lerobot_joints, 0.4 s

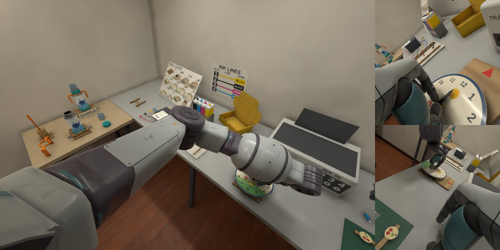R joints 95 65 -102 63 136 -75 -92, 654 -558 138, -11 4 -99, 18 98 2, 27, tips 22 25 153, 22 90 155, 9 54 93. L joints 87 1 -105 83 50 -112 143, 624 -113 47, 1 14 -99, -53 -84 -13, 0, tips 24 -45 133, 27 -70 136, 9 -56 79. Torso joints 533. Base. Camera 151 33 717, 69 29 -66, 39 -92 0
{"right_j1.pos": 95.3, "right_j2.pos": 64.8, "right_j3.pos": -101.5, "right_j4.pos": 62.9, "right_j5.pos": 135.7, "right_j6.pos": -75.3, "right_j7.pos": -92.4, "right_grip.pos": 23, "right_thumb_x.pos": 21.6, "right_thumb_y.pos": 25.0, "right_thumb_z.pos": 153.4, "right_index_x.pos": 21.8, "right_index_y.pos": 90.4, "right_index_z.pos": 154.8, "right_middle_x.pos": 9.0, "right_middle_y.pos": 54.0, "right_middle_z.pos": 92.7, "left_j1.pos": 86.6, "left_j2.pos": 1.3, "left_j3.pos": -104.5, "left_j4.pos": 83.5, "left_j5.pos": 49.9, "left_j6.pos": -112.1, "left_j7.pos": 142.5, "left_grip.pos": 0, "left_thumb_x.pos": 24.2, "left_thumb_y.pos": -45.0, "left_thumb_z.pos": 132.9, "left_index_x.pos": 27.1, "left_index_y.pos": -69.9, "left_index_z.pos": 135.7, "left_middle_x.pos": 8.7, "left_middle_y.pos": -55.8, "left_middle_z.pos": 78.6, "t1.pos": 532.7, "forward.pos": 0.0, "left.pos": 0.0, "turn_left.pos": 0.0}

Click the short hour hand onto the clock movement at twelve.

{"right_j1.pos": 95.3, "right_j2.pos": 64.8, "right_j3.pos": -101.6, "right_j4.pos": 62.8, "right_j5.pos": 135.7, "right_j6.pos": -75.3, "right_j7.pos": -92.4, "right_grip.pos": 23, "right_thumb_x.pos": 21.7, "right_thumb_y.pos": 24.9, "right_thumb_z.pos": 153.4, "right_index_x.pos": 21.7, "right_index_y.pos": 90.2, "right_index_z.pos": 154.8, "right_middle_x.pos": 8.9, "right_middle_y.pos": 54.0, "right_middle_z.pos": 92.8, "left_j1.pos": 87.3, "left_j2.pos": 1.6, "left_j3.pos": -105.8, "left_j4.pos": 84.4, "left_j5.pos": 50.0, "left_j6.pos": -110.8, "left_j7.pos": 142.0, "left_grip.pos": 0, "left_thumb_x.pos": 24.2, "left_thumb_y.pos": -48.1, "left_thumb_z.pos": 131.8, "left_index_x.pos": 28.1, "left_index_y.pos": -66.9, "left_index_z.pos": 133.7, "left_middle_x.pos": 8.8, "left_middle_y.pos": -55.8, "left_middle_z.pos": 80.6, "t1.pos": 532.9, "forward.pos": -0.1, "left.pos": -0.1, "turn_left.pos": 0.0}
